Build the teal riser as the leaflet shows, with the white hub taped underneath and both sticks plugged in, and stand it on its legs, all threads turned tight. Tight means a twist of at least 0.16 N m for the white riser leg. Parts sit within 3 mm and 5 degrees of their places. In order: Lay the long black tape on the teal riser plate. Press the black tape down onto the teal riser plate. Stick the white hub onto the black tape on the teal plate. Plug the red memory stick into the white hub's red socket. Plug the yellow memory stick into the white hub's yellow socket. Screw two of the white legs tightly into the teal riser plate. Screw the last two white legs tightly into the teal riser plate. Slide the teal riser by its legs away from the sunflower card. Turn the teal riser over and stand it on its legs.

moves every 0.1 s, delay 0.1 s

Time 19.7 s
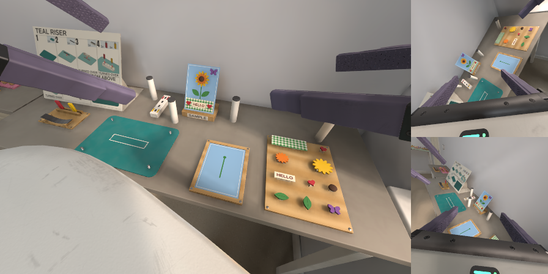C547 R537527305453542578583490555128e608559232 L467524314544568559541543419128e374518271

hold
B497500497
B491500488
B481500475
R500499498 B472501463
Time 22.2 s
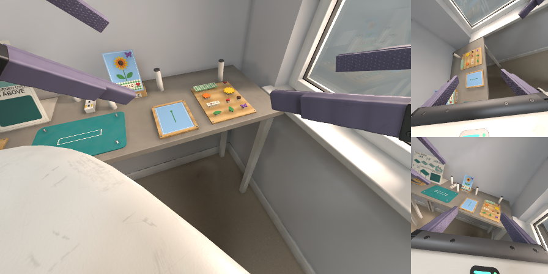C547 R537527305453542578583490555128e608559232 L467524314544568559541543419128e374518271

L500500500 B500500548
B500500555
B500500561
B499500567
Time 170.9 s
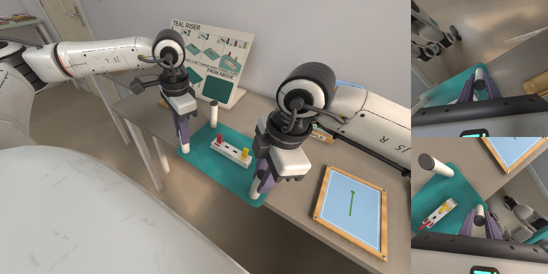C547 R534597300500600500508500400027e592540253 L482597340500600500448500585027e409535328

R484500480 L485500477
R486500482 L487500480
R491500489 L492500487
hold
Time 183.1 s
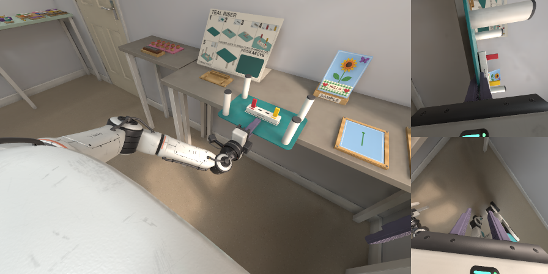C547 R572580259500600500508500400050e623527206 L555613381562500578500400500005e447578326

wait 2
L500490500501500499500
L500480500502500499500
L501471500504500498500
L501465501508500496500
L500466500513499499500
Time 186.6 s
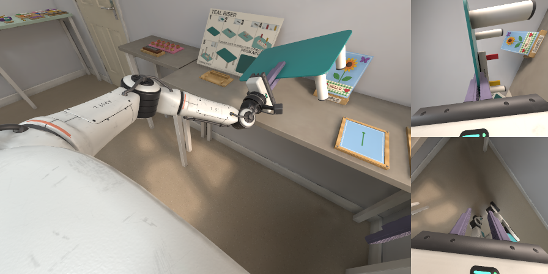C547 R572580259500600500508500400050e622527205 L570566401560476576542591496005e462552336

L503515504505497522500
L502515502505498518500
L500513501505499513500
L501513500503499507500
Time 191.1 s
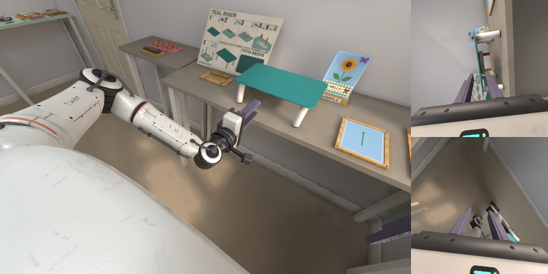C547 R572580259500600500508500400050e623527206 L544586369563500578500600500035e439552336

done
